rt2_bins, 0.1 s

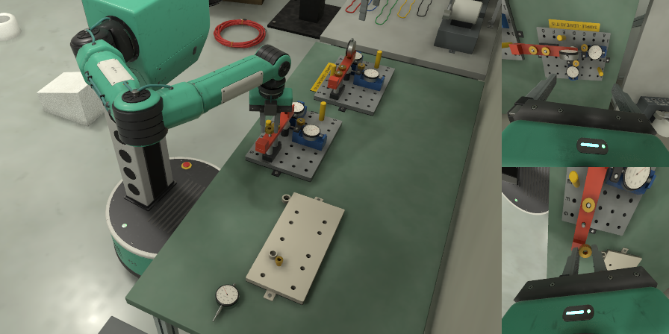R 520 -91 170, 0 0 -100, 86 51 -1, 25. L 551 503 272, 0 0 -100, 0 100 0, 110. Base. Camera 1019 -975 1028, -38 60 -71, 85 53 0

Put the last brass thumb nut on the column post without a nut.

0 124 136 122 128 128 134 222 128 128 128 128 128 128 0 128 128 128
